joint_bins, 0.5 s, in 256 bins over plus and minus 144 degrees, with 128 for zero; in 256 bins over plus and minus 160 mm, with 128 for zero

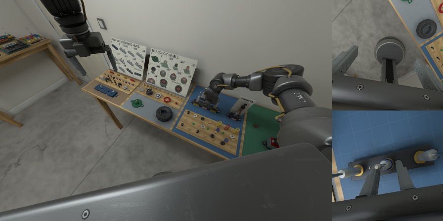R joints 78 43 -112 83 -54 -30 -12, 596 -432 65, 34 -27 -90, -64 -77 0, 32. L joints 130 16 -117 88 -77 39 157, 550 168 459, 0 0 -100, 0 -100 0, 110. Torso joints 904. Base. Camera 122 -15 723, 57 -11 -82, -20 -98 0

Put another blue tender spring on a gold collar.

129 135 126 149 121 119 141 74 128 128 128 128 128 128 128 255 128 128 128 128
